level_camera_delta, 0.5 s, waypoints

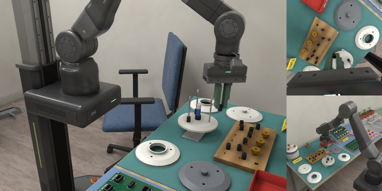R 230 332 724, 0 100 0, -100 0 -9, 11. Base. Camera 480, 0 39 92, 100 0 0

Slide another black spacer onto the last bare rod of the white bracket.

R491463566500477501497 B500500500
